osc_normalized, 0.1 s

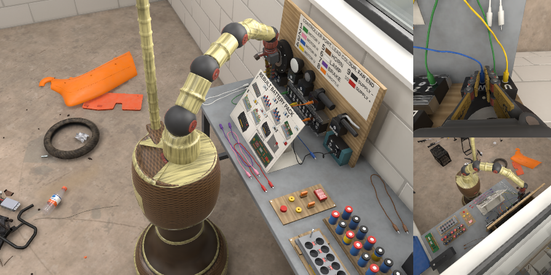R 710 438 76, 16 0 -99, 0 100 0, 12. Base. Camera -314 -1125 1483, 26 64 -72, 93 -37 1

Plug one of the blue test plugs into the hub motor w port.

[0.000, 0.000, 0.000, 0.000, 0.000, 0.000, 0.66, 0.000, 0.000, 0.000]
